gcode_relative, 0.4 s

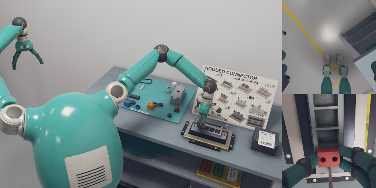R -106 -664 69, -1 2 -100, -63 78 2, 28, tips 0 -23 145, 12 22 146, -12 22 146. L 552 98 273, 0 0 -100, 0 -100 0, 126, tips 0 75 145, 12 -74 147, -12 -74 147. Base. Camera -999 208 1031, 73 -40 -55, -46 -89 4

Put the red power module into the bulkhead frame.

T1 G91 G1 X0.0 Y0.0 Z-3.6 A0.0 B0.0 C0.0 S30.5
T1 M100 (thumb) 0.0 -26.2 10.2
T1 M100 (index) 0.0 23.1 8.0
T1 M100 (middle) 0.0 23.2 8.0
